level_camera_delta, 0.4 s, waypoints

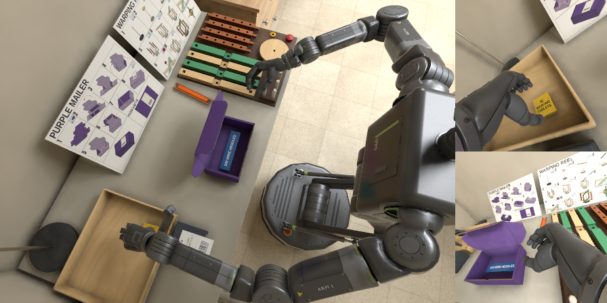R 100 830 519, -43 54 -72, -86 -1 51, 26, tips 15 27 124, 21 67 125, 4 68 125, -13 68 121, -28 70 109. L -286 921 14, -9 100 2, 96 9 -25, 71, tips 15 -4 124, 21 -89 125, 4 -90 125, -12 -90 122, -28 -92 108. Base. Camera 999, 0 95 31, 100 0 0

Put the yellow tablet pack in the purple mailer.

R499500500500500500501t500500500i500500500m500500500r500500500l500500500 L498559496500500500502t500501500i500498500m500500500r500500500l500499500 B500500500
